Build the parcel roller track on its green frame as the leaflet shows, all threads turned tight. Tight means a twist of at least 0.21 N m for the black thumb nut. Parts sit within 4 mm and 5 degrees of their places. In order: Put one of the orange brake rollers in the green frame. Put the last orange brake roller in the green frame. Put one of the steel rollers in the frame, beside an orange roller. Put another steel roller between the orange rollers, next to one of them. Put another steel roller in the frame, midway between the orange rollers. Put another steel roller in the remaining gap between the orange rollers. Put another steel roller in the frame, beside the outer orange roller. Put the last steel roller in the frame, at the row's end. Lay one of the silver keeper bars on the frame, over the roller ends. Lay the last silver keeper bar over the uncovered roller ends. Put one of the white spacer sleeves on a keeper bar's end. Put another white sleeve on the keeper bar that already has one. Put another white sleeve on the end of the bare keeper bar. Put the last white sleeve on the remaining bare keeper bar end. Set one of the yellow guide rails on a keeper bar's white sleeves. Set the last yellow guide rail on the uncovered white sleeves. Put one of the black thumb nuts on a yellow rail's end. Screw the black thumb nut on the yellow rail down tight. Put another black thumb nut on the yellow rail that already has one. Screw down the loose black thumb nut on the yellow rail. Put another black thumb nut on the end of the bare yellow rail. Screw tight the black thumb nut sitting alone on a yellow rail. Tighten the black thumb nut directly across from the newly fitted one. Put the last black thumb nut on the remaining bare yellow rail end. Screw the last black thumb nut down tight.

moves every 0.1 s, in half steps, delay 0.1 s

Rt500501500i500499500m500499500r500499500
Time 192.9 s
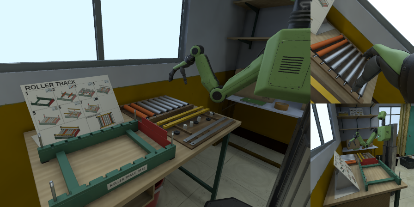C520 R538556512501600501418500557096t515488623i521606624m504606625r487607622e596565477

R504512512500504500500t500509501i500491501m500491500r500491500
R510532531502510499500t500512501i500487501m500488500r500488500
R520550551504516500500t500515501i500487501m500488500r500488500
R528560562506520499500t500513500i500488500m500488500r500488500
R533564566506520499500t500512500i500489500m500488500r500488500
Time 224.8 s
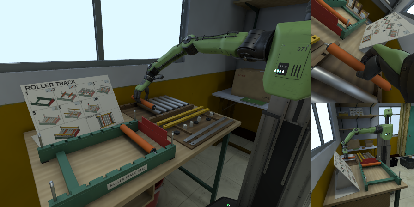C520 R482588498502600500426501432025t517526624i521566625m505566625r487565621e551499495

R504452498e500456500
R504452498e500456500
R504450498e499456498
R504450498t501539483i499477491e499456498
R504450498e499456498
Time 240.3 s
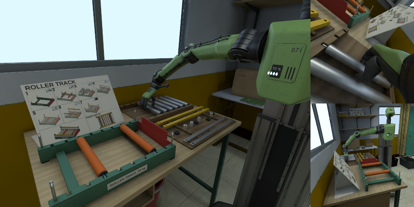C520 R493604508501600501425502433042t515519625i521575625m504575626r487576621e553511493

Rt500506500i500495500m500494500r500495500
hold
Rt500506500i500495500m500494500r500495500
Rt500505500i500495500m500494500r500495500
Rt500500499i500495500m500494500r500495500
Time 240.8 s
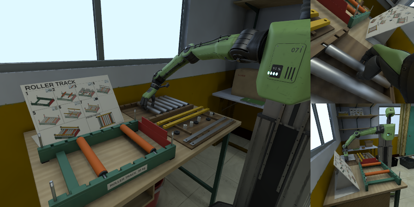C520 R493604508501600501425502433031t515524625i521570625m504570626r487571621e553511493

Rt500501500i500499500m501498499r500494500
Rt501518496i499493498m501496498r501498500
Rt503534488i499485495m501492496r501496499
Rt505543481i499479492m500488495r501494498
Rt505541481i499478492m500487495
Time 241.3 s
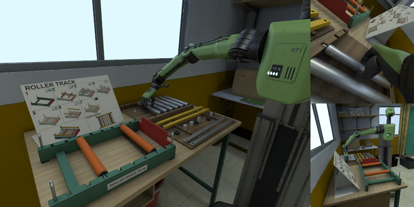C520 R492604508501600501426502433027t515526624i521567625m504568626r488568622e553511493

Ri499477491m500486494
R500500500500500500500m501486495
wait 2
R500496500
R500484500e500486500
R500468500e500470500
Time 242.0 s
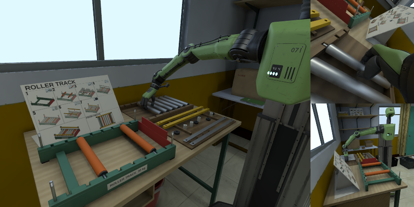C520 R493603508501600501426502433025t515527624i520567625m504567626r487567622e553511493

R502454499e497458499
R501442497e496452497
R501438497e495452498
R501444497e497454499
R502452499t501539482i500475491e500456500
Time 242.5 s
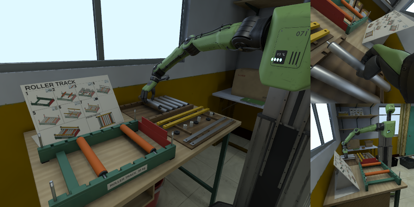C520 R492590508502600500426501432025t518527624i520568625m504567626r488566621e553500492

R504452498e500456500
R504452498e500456500
R503454496e500456500
R503462496t500540482e503458501
R501474497e503470501
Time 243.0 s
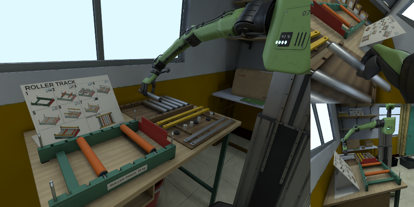C520 R492578508502600500426502433025t518527624i520568625m504567626r488566621e553487492

R502488499
hold
hold
hold
Rt499539482
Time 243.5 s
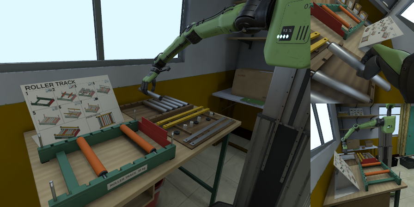C520 R493577508501600501426502433025t517527624i520568625m504567626r488566621e553484493

R495496491
R481498472
R467500450
R458498429
R457498419498498501500
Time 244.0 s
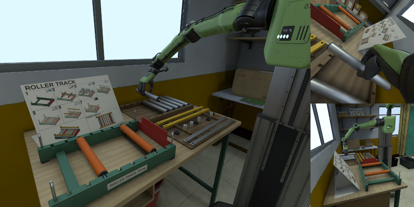C520 R488577500501600501426502433025t516527624i520568625m504567626r488566622e551482492

R460496412
R464494411
R469492408
R475490407499500503500
R482488406
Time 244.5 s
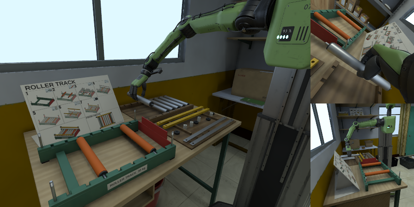C520 R478576476501600500426501432025t516527624i520568625m504567626r488566622e544476488

R488486405
R494486404
R499484403499498503500
R504480405t499539482i501476491r500494498
R511478406
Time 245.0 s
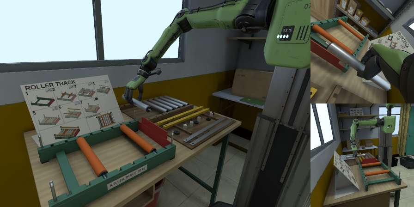C520 R476573450500600500427500432025t516527624i520568625m504567626r487566622e537470483

R520478406
R526476409498500501500i498478492
R533474412
R539472416
R544472420
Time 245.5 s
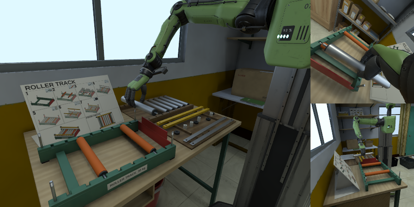C520 R483567425499600500427499432025t514527624i521567625m504567626r487567622e531463477

R546472428
R541476444498500501500
R530480463
R517490482
R506496494
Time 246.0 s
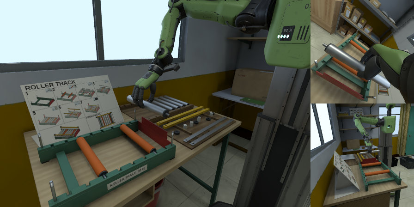C520 R493561410498600499427498432025t514527624i521567625m504567626r487567622e527456472

hold
hold
hold
R501496497501504502500
R501496497503506501500t502540482
R501496497503508501500
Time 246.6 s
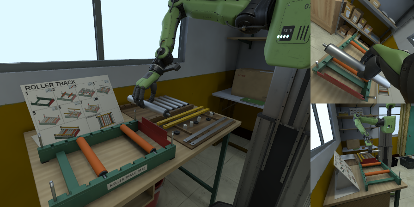C520 R493561410498600499426498433025t514527624i521567625m504567626r487567622e527456471

R499498498501508502500
hold
R502498499
hold
hold
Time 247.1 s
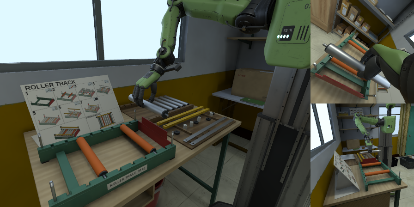C520 R493560410497600500423498436025t514527624i521567625m504567626r487567622e526455470

hold
R501506497e499506498
R499518498e499520498
R500532500e499532498
R499542498e497536495
R501552497e493540490
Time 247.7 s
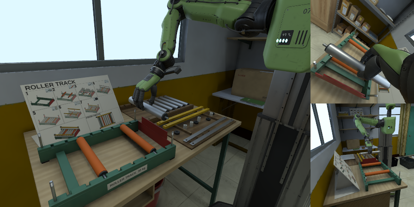C520 R493564410497600500423498436025t514527624i521567625m504567626r487567622e526459470

R501552497e494542494
R500550496e498542496
R500548496t503540482m500486494e498542496
R500546496e499542498
R500546496e499542498
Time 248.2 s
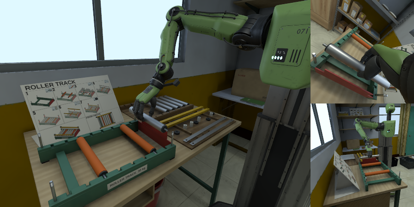C520 R493578410499600501423499436025t515527624i521567625m504567626r487567622e525471469

R500546496e499542498
R500548496e499542498
R498548496e499542498
R498546496e499542498
R500538496e502544504
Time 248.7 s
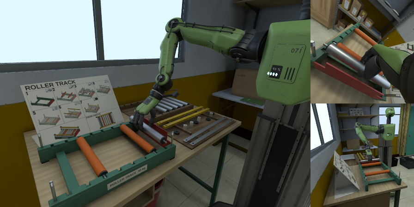C520 R493590410498600501423499436025t515527624i521567625m504567626r487567622e525484469

R500524496e505532504
Re500512500
R500502500m500488496
hold
hold
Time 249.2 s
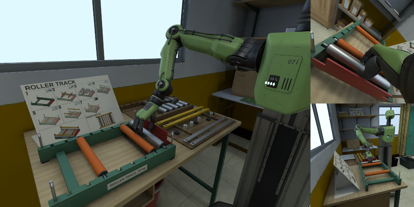C520 R493595410497600500423498436025t515526624i521566625m504566625r487566621e526490470

hold
R500498500
hold
hold
hold
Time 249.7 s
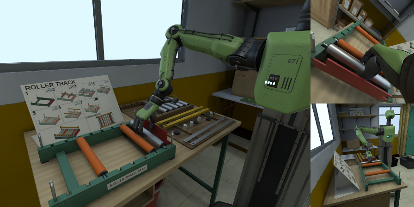C520 R493595410497600500423498436025t515526624i521567625m503567626r487567621e526490470

hold
R499502498t502529489i500485495m501491496r501495498
Rt500509498i500495499m500497499r500499500
Rt500499500i500501500m500501500r500501500
Rt500499500i500503500m500503500r500503500
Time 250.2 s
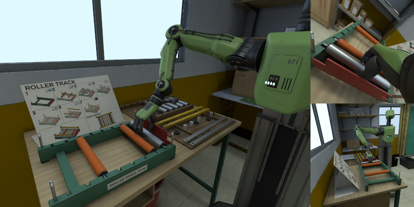C520 R493595410497600500423498436026t515525624i521567625m503566626r487567621e526490470

Rt500498499i500504500m500505500r500504500
Rt500497499i500505500m500507500r500505500
Rt500495499i500503500m500509500
Rm501510501
Rm501511502
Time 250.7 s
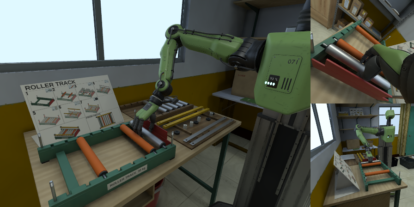C520 R493595409497600500423498437031t515523624i521572625m503566624r487572621e525490469

Rm501512502
Rm501513502
Rm501513502
Rt500493500m501513502
Rt500493501m501512503
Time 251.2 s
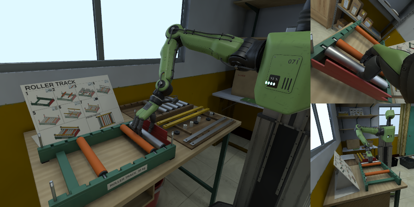C520 R492595410496600500422497437032t515524624i521572625m504570624r487573621e525490469

Rt500492501
hold
R503498501e501494502
R503482501t500492500e501480502
R503466501m500508502e501466502
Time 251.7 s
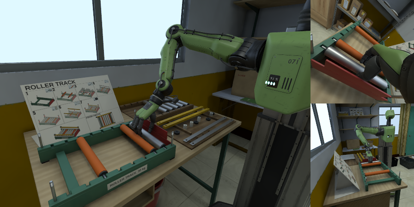C520 R492594410496600500422497437036t515523624i521572625m505574625r487573621e526489470

R503450501t499494500e503460505
R503444501m499494499e506458506
R501446502t500502500m499492498e503458505
R502450504t500505500m500493498e502458504
R502450504t500505500e502458504
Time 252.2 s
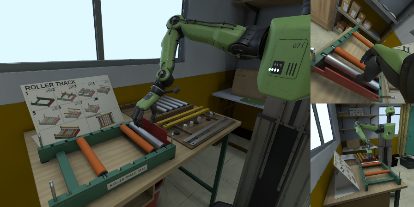C520 R493582409496600499423497436043t515516624i521572625m504576626r487573621e526478470

R502450504m500498500e501456502
R502450504t500502500e500456500
R502456504e499456498
R500468504e495460496
R499484503
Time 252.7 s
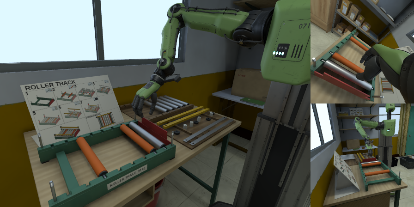C520 R493570409496600500423497436036t515521624i521572625m504572625r487573621e526466470

hold
hold
hold
hold
B504500500
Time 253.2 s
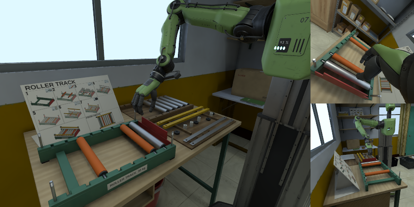C520 R493568410497600500423498436036t515521624i521572625m504572625r487573621e526463470

B515500500
B529500501
B537500502
B533500503
B520500502
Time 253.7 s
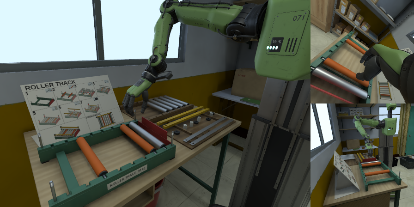C520 R481568404497600500423498437036t515521624i521572625m504572625r487573621e517463465

hold
R514492506
hold
hold
hold
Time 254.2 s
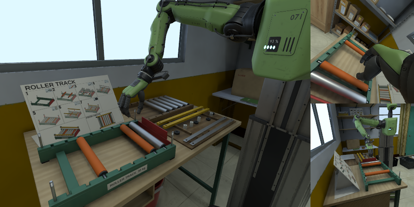C520 R480568402497600500423498436036t515521624i521572625m504572625r487573621e512463462

hold
hold
R502500504t500499500i500501500m500501500r500501500
R483512520t500497500i500503500m500503500r500503500
R467524540
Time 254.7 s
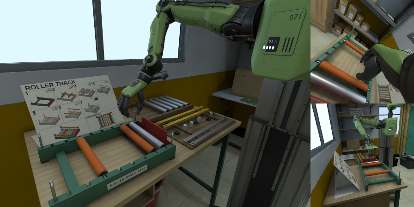C520 R479568403497600500423498436037t515521624i521573625m504573625r487573621e512463462

R458532561501498497500
R457534577
R461532584
R466530589500500500500
R474528591499498498500
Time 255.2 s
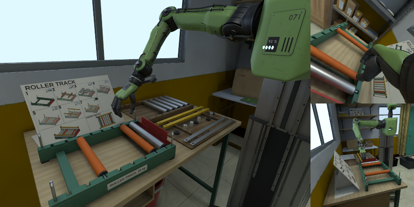C520 R468577422499600500424499435042t515518624i521575625m504575625r487576621e517471470

R480528594
R487526595502500499500
R496524595502500499500
R503520596
R510518596502500499500
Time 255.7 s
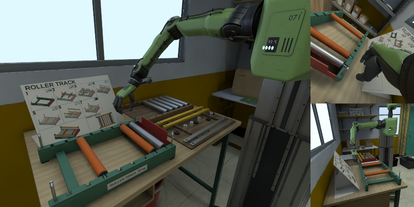C520 R464584448500600500424500435042t515518624i521575625m504575625r487576621e525480477

R518518597
R524516596502498499500
R529514593
R534512590
R541510589
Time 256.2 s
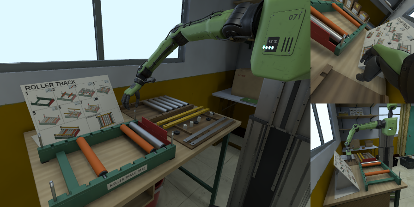C520 R470589474500600500425501434042t515518624i521575625m504575625r487576621e533487482

R547508588
R552506585
R558504583502500499500
R562502578
R564500574
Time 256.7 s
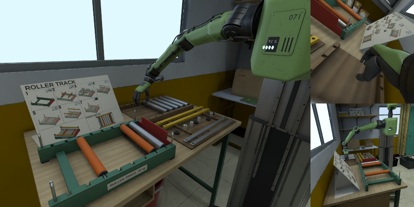C520 R484591498501600500425501433042t515518624i521575625m504575625r487576621e542494486

R567498571502500499500
R568496564
R561496551
R547496538
R526496520
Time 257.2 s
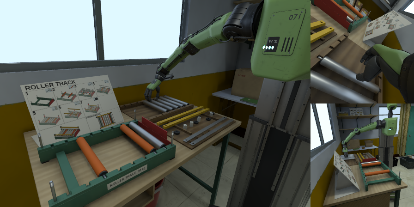C520 R501590515501600501425501433042t515518624i521575625m504575625r487576621e551499488

R510498506
hold
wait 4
R499500498
hold
hold
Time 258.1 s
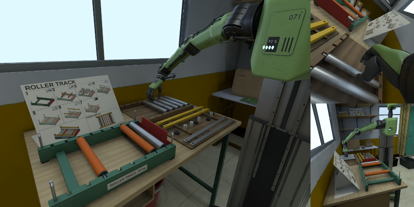C520 R503590517501600501425502433042t515518624i521575625m504575625r487576621e552499488

hold
R500504500
R500516500e500518500
R500534500e500534500
R500546500e500544500
R498548501e500544500
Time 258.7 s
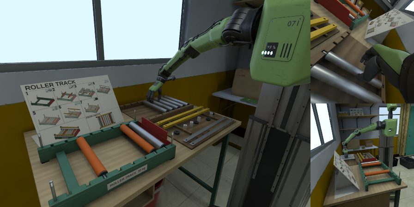C520 R503595517501600501425502433042t515518624i521575625m504575625r487576621e552503488

R500546500e500544500
R500534500e497538499
R500516500e497520499
hold
hold
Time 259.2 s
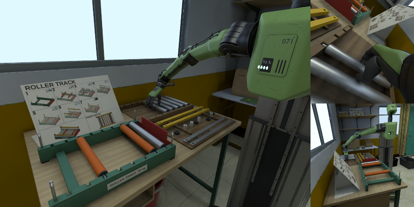C520 R503604517501600501425502433042t515518624i521575625m504575625r487576621e552514488

hold
hold
Rt500503500i500498500m500498500r500498500
Rt500506500i500496500m500495500r500495500
Ri500496500m500495500
Rt500505500i500496500m500495500r500495500
